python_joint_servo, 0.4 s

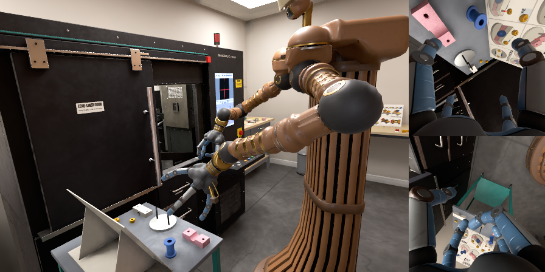R joints 53 63 -107 133 38 -83 -41, 550 -77 1066, 38 18 -91, -54 84 -6, 130, tips 0 -75 179, -11 0 148, 0 75 179, -43 0 179. L joints 91 84 -128 133 11 -41 -19, 570 382 1057, 70 -11 -71, 16 99 0, 195, tips 0 110 179, 110 0 179, 0 -110 179, -110 0 179. Torso joints 530. Base. Camera 318 1178 1492, 18 -96 -22, -98 -18 -5
right.servo_j([0.929, 1.104, -1.868, 2.326, 0.669, -1.447, -0.715])
right.gripper.move(0.130)
right.move_thumb(0.000, -0.075, 0.179)
right.move_index(-0.011, 0.000, 0.148)
right.move_middle(0.000, 0.075, 0.179)
right.move_ring(-0.043, 0.000, 0.179)
left.servo_j([1.580, 1.467, -2.240, 2.325, 0.194, -0.718, -0.334])
left.gripper.move(0.195)
left.move_thumb(0.000, 0.110, 0.179)
left.move_index(0.110, 0.000, 0.179)
left.move_middle(0.000, -0.110, 0.179)
left.move_ring(-0.110, 0.000, 0.179)
torso.move(0.530)
base.move(0.000, 0.000, 0.000)

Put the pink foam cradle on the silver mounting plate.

right.servo_j([0.930, 1.104, -1.869, 2.331, 0.665, -1.451, -0.711])
right.move_index(-0.024, 0.000, 0.128)
left.servo_j([1.584, 1.467, -2.241, 2.328, 0.191, -0.718, -0.335])
base.move(0.048, 0.025, 0.224)
